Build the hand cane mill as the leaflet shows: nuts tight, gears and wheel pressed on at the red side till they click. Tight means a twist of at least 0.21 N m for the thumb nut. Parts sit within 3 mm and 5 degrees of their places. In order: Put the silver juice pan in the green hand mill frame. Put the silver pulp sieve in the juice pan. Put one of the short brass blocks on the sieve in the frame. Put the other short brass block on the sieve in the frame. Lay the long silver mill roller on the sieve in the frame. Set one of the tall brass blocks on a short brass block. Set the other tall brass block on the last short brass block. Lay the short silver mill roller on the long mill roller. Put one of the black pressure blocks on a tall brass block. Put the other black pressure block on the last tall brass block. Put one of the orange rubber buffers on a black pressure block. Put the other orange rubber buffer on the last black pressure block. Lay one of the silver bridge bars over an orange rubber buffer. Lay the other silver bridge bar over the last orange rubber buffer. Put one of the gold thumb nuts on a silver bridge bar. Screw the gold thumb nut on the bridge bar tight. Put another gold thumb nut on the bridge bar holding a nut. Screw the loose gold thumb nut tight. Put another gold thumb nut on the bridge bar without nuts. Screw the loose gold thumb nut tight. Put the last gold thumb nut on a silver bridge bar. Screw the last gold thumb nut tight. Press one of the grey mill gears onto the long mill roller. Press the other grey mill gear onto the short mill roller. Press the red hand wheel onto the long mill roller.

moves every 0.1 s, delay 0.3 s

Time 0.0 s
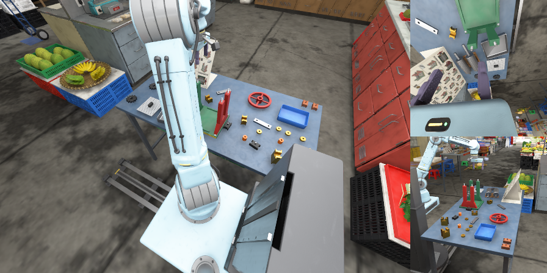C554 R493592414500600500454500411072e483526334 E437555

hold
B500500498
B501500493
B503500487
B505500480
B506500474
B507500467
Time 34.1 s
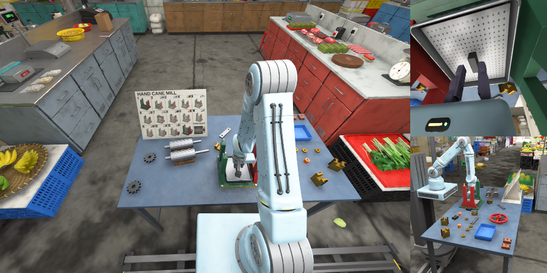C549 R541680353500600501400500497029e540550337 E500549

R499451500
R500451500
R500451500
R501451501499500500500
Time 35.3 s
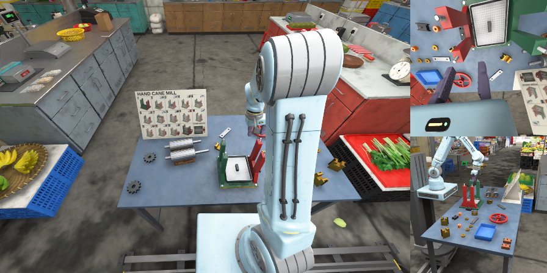C549 R553630366506598480401505490044e535529309 E500549

R533534532478495496500
R529541527478495496500e519571552
R525547520479495496500e519573545
R521551513480496497500e518575536
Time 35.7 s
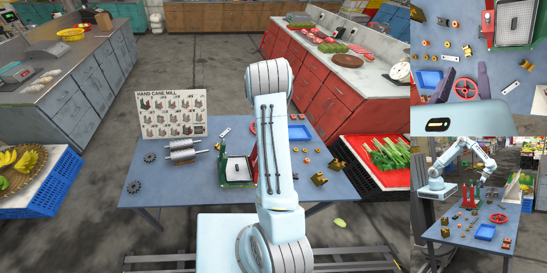C549 R569639382515586452402507481044e538550336 E500549

R515554507481497498500e516576528
R512556503482497498500
R508549499486497498500
R504541496489498498500
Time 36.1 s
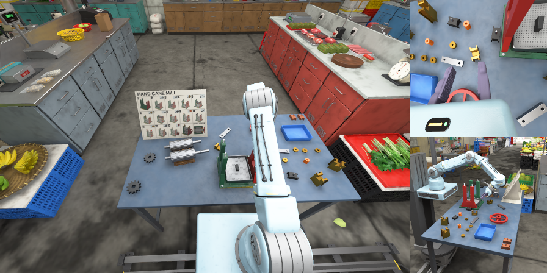C549 R579658390523567429404504473044e546581356 E500549

R503528495493499499500
R503517494
R502507496
hold
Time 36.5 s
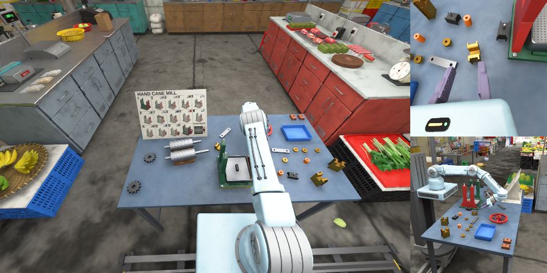C549 R582678389527551418405501469044e549609362 E500549

R500501500
hold
hold
hold
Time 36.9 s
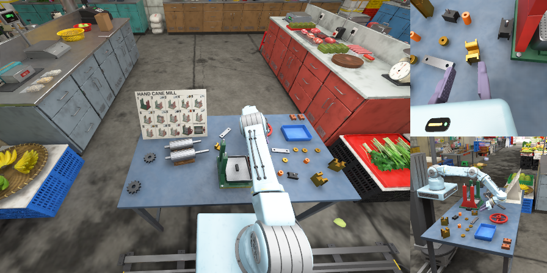C549 R582681388527550418405500469044e550613362 E500549

R502508492
R504516485
R505518483500501500500
R504516486
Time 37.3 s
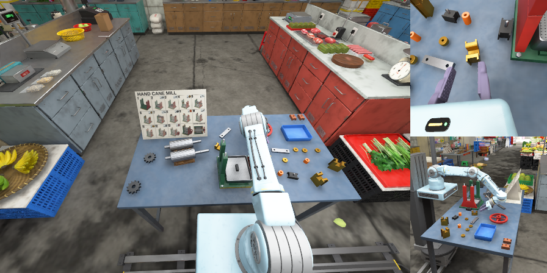C549 R582682387527550418405500469044e550613363 E500549

R503512489
R502509492
R502504496
hold
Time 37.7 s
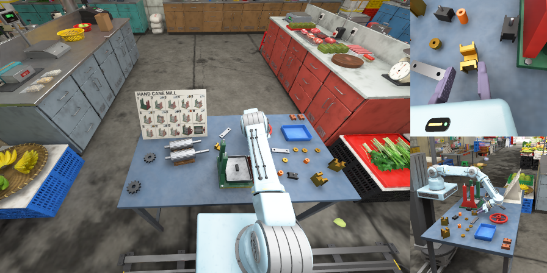C549 R584689381526550417405500470044e551612362 E500549

hold
R500500500500500500474
hold
hold
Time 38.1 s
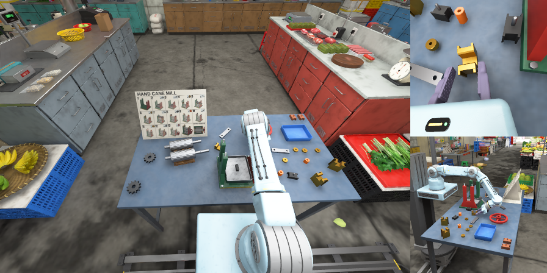C549 R585691379526550417405500470044e551612362 E500549

hold
hold
hold
R499499500
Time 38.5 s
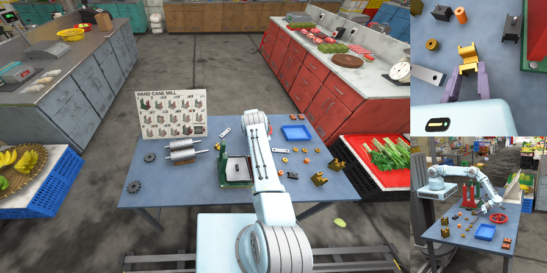C549 R585691379526550417405500470029e551612362 E500549

R500491500
R500482500
R500479500
R500481500
R500485501
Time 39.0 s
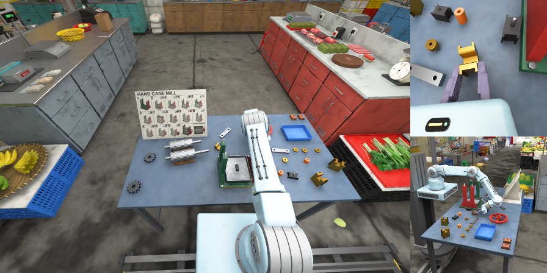C549 R585689379526550417405500470029e551611362 E500549

R500491500
R500496500
hold
hold
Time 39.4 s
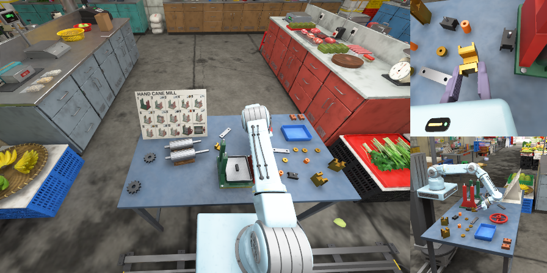C549 R585682379526550418405500470029e550604362 E500549

R499487494499501500500
R497473487500502500500
R495459481500504500500
R493452477500506500500
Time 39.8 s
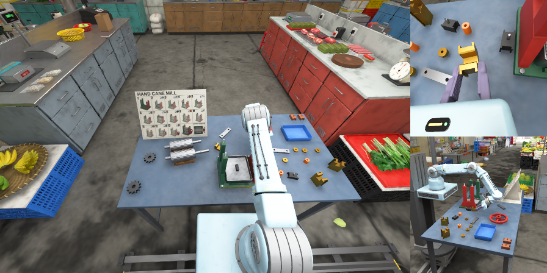C549 R585681379526550418405500470029e550603362 E500549

R492446474500508500500
R490442473500508500500
R486440473499509500500
R481443476499509500500
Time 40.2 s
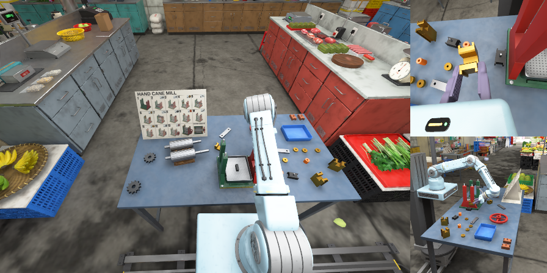C549 R583665371521550416403500475029e548586357 E500549

R473447481499508500500
R464454487499507500500
R462477494499506500500
R468499499499505500500
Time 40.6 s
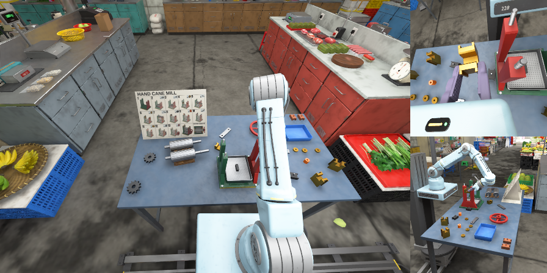C549 R577641360511551414401500488029e546563346 E500549

R481511501
R493513500
R499508500e495506504
R500503500
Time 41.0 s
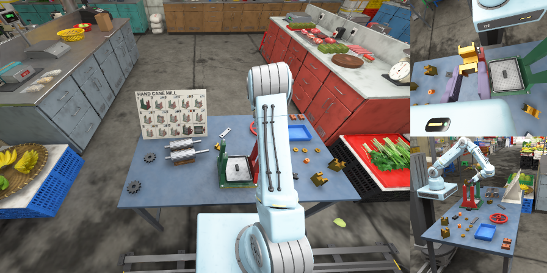C549 R563630357503550414400500497029e540554340 E500549

hold
hold
hold
hold
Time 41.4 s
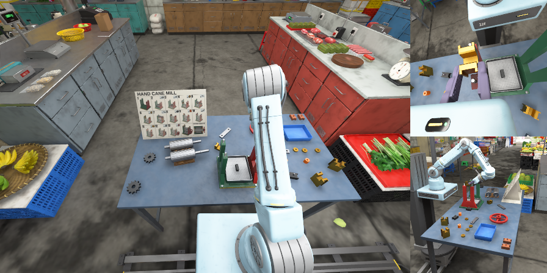C549 R561634357502550413400500497029e538556341 E500549

R500504500499502499500
R500509499499503499500
R500513499
R499515499
R500524500
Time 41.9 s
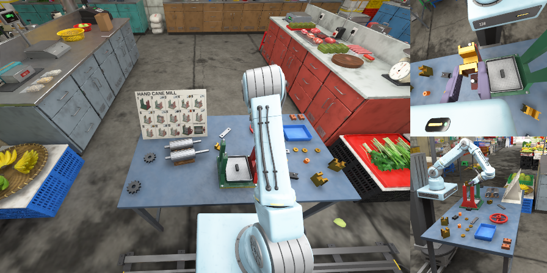C549 R561634357502550413400500498029e538557342 E500549

R500532500
R500537500
R500539500
R500540500
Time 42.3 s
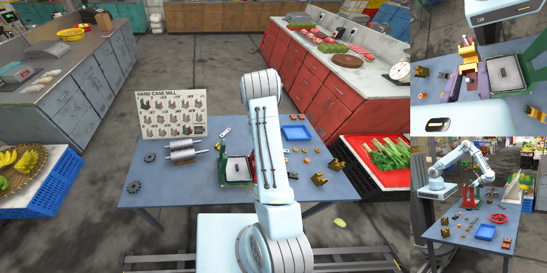C549 R561642357501549413400501500029e538561345 E500549

R500539500
R500532500
R500525500e497519508
R500517500e497513505
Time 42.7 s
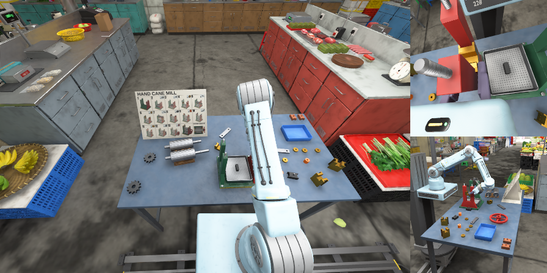C549 R561659357500549413400500500029e538572352 E500549

R500511500e498509503
R500504500
hold
hold
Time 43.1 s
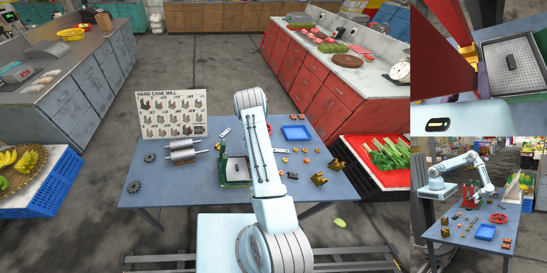C549 R561671357500549413400500500029e538581355 E500549

R500501500501500500514
R500501500501500500507
hold
hold
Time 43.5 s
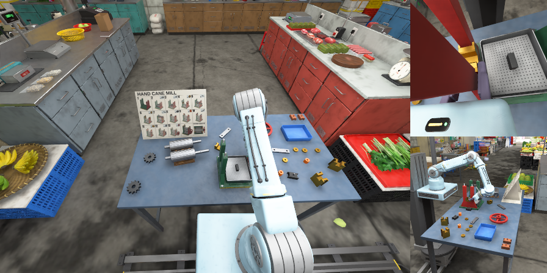C549 R561672357500549413400501500029e538582356 E500549

hold
R499500500
hold
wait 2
R499496511
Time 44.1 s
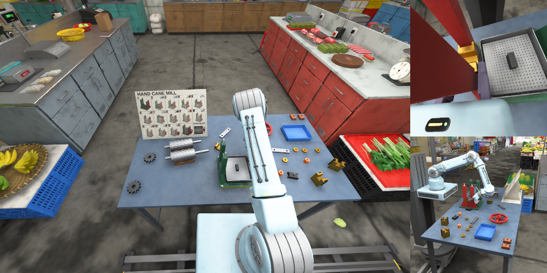C549 R560672357500550413400501500036e538582356 E500549

R498492525500500501506
R496491536503498503500
R491491540508496506500
R477494536516491513500
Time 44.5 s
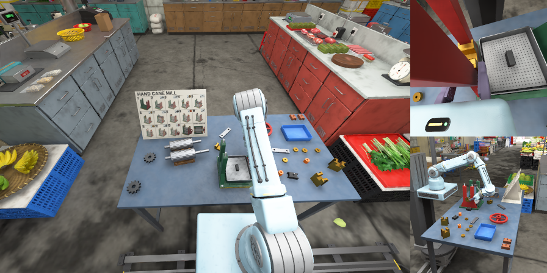C549 R560671360500550413400501500036e538582356 E500549

R464498530524485519500
R457501523528480520500
R458503518529478518500
R458503516529476516500
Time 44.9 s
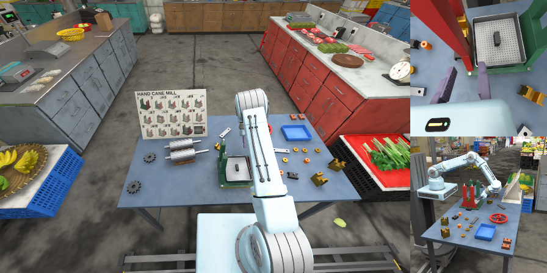C549 R553668376500564423401487489042e539582356 E500549

R458503515529475514500
R456505515529474511500
R458508515528474508500e482480483
R465513513524478505500
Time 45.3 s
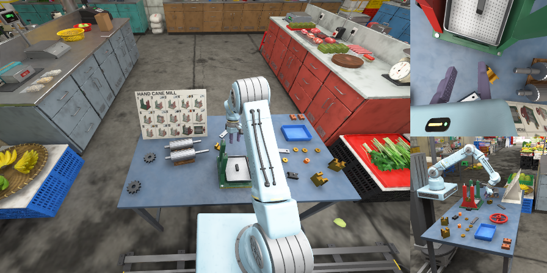C549 R535669384501590457417476449042e534567348 E500549

R474517509519483502500
R487517505511491501500
R495514501
R500508500501499500500
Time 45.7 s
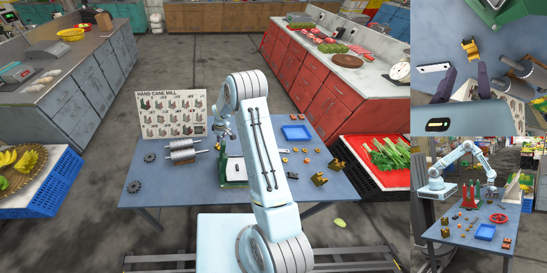C549 R519673390500600493443495418042e528559342 E500549

R500503500
hold
hold
hold
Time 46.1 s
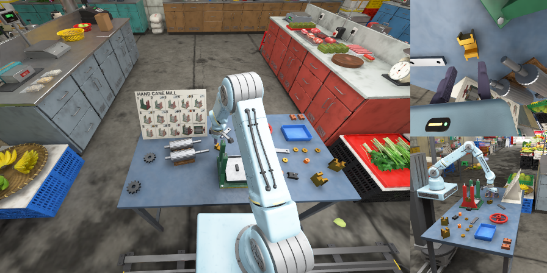C549 R517678391500600500448500415042e525561343 E500549

R500511499
R501521499
R501524499
R500521500
R500517500
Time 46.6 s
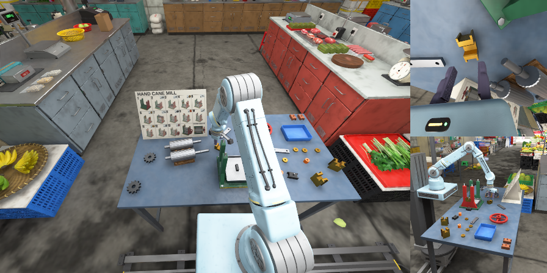C549 R517681391500600500448500415042e525562344 E500549

R500512500
R500506500
hold
R500500500
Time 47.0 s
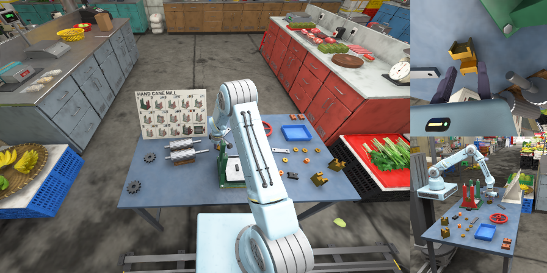C549 R517690391500600500448500415042e525569347 E500549

R500499500500500500477
hold
R500500500
hold
hold
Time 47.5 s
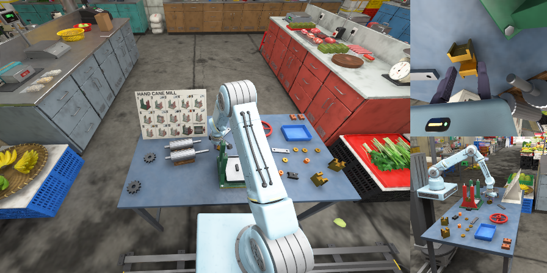C549 R517690391500600500448500415042e525570348 E500549

hold
R500499500
R500491500
R500482500
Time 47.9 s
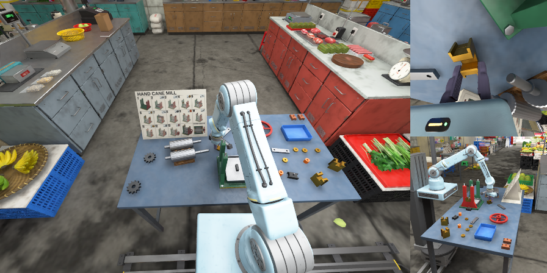C549 R517690391500600500448500415029e525570348 E500549

R500479500
R500481500
R500486500
R500491499
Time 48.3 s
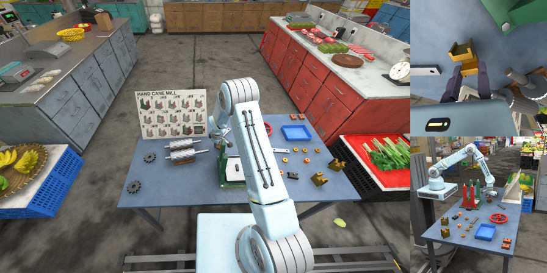C549 R517685391500600500448500415029e525567347 E500549

R500495500
hold
hold
hold
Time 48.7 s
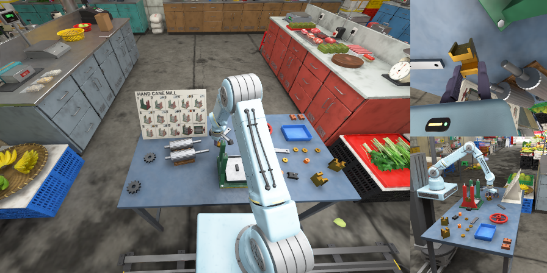C549 R517681391500600500448500415029e526563344 E500549

R510498504500494500500
R521497509500488500500
R531497514500482500500
R532500515500479500500
R525509512500482500500
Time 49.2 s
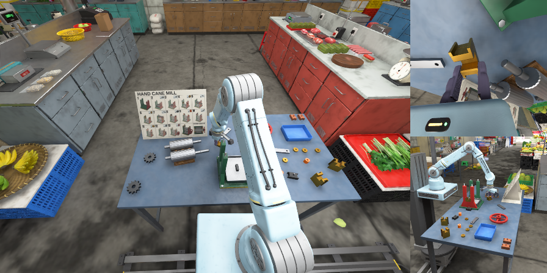C549 R518680391500600500451500413029e527563344 E500549

R516517507500487500500
R506516502500493500500
R502510501
R500505500
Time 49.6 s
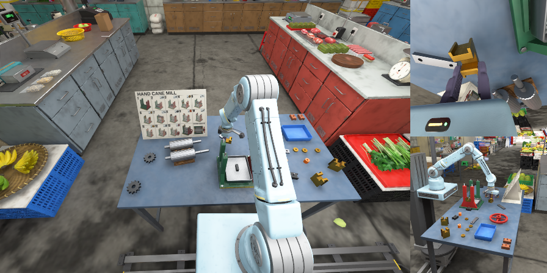C549 R531681397500600500476500403029e539565348 E500549

hold
hold
R500499500
hold
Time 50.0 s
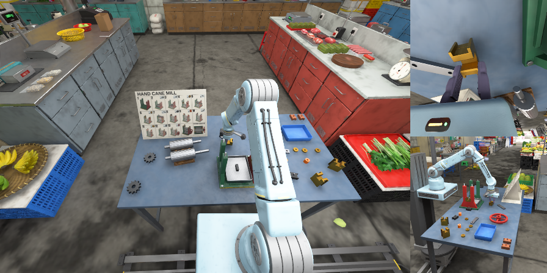C549 R532687398500600500482500402029e541569350 E500549

hold
R500503500
R500507500
R500509500
R500508500
R500504500
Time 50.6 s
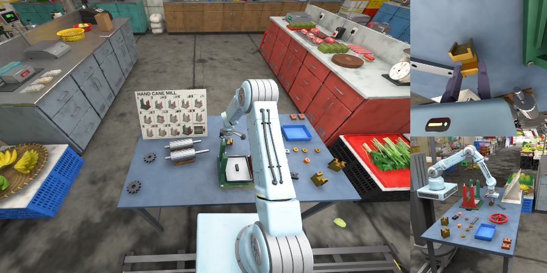C549 R532687398500600500482500402029e541570350 E500549

hold
hold
R500502499500500500515
R500502499500500500508
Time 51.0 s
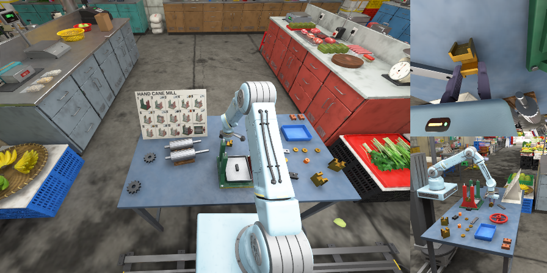C549 R532690398500600500482500402029e540572352 E500549

hold
hold
hold
hold
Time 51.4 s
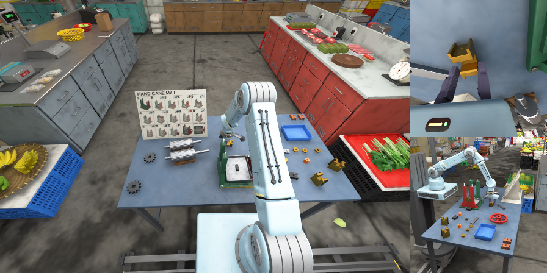C549 R532691397500600500482500402037e540572352 E500549

R500500499
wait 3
R500488500
R500475500500500499507
R498465501499500493500
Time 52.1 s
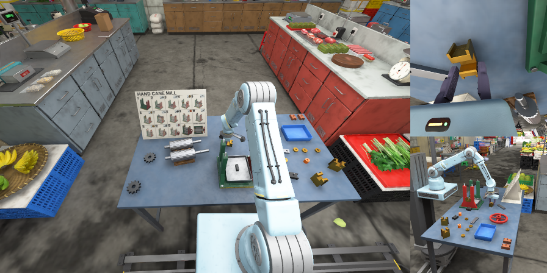C549 R532691397500600500482500402037e540572352 E500549

R495464501498499485500
R487476501496499475500e444499489
R483490502494499466500e436521496
R480500504494499460500e430540499
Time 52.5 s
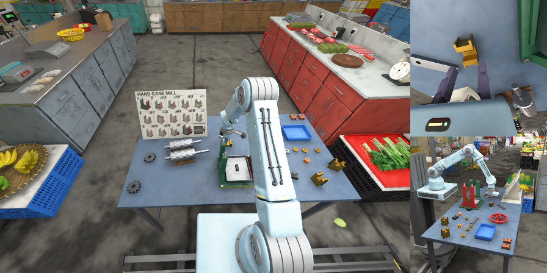C549 R532682397504600499482500402044e537566348 E500549

R481503504494498459500e428555498
R486507502495499464500
R492511501496499470500
R499511500497499481500
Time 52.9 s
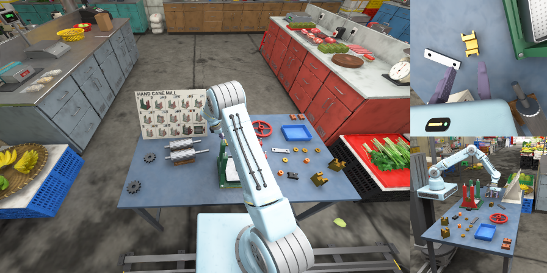C549 R526675398547588492484500401044e512572345 E500549

R504510499
R505507500499500498500
R503503500500500499500
hold
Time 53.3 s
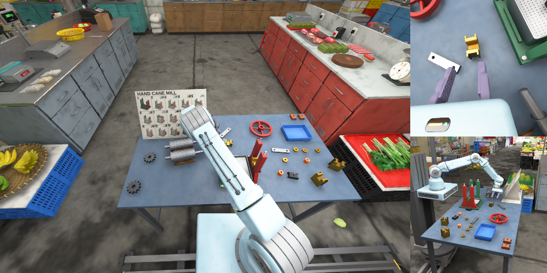C549 R522679399579561488485500401044e494593344 E500549

hold
hold
R508509498
R515517497
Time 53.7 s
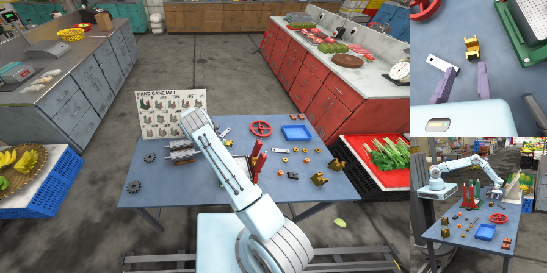C549 R524680399580559488485500401044e493595345 E500549

R518519497499501499500
R515516497
R512513498500500500500
R508509499
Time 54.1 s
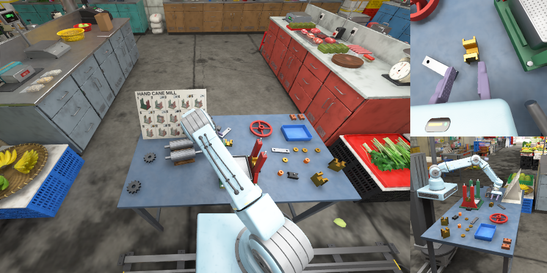C549 R527684398580559488485500401044e494597346 E500549

R504505499
hold
hold
R500500500500500500475
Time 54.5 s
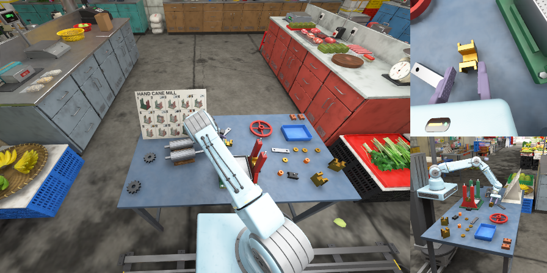C549 R532690397580558487484500401044e496600348 E500549

hold
hold
hold
hold
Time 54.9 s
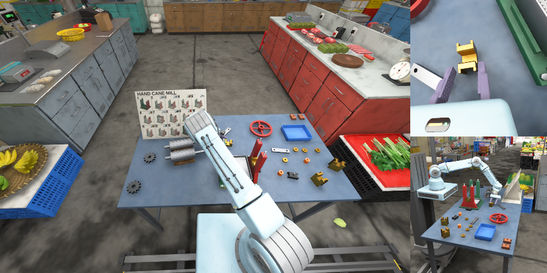C549 R532690397580558487485500401042e496600348 E500549

hold
R500498500
R500491500
R500482500
R500479500
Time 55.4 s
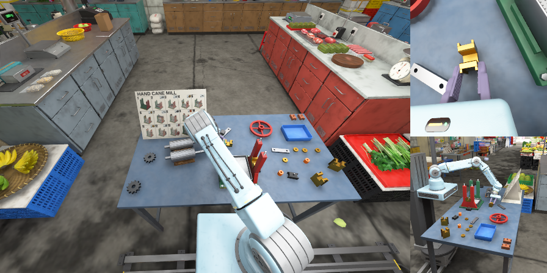C549 R532690397580558487485500401029e496600348 E500549

R499480500
R500486500
R500491500
hold
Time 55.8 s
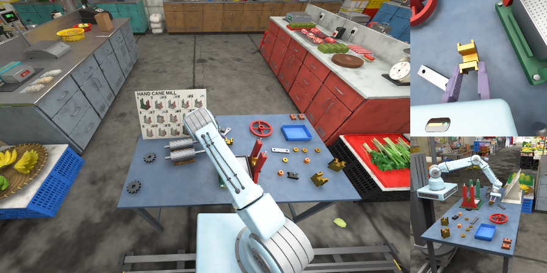C549 R532684397580559487485500401029e496595347 E500549

R500498501
hold
R500499500
R500497500
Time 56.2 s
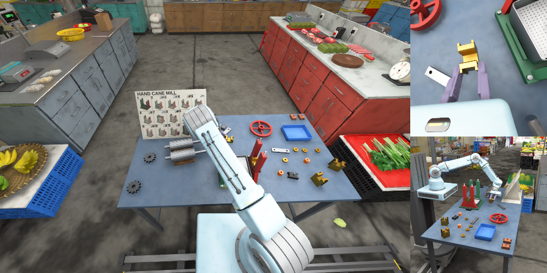C549 R532680397580559487485500401029e496592346 E500549

R499485500
R499470499500501500500
R499455498502508502500
R499445496503517504500
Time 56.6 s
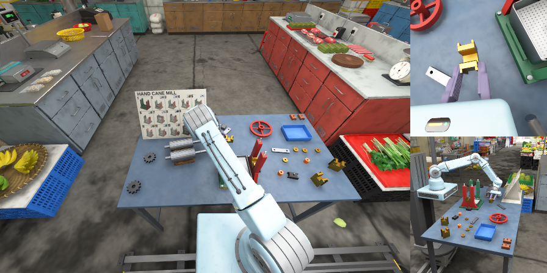C549 R533679397580559487485500401029e497592346 E500549

R498440493503526506500
R496438489503532506500
R495437484502537505500
R491440477501539504500
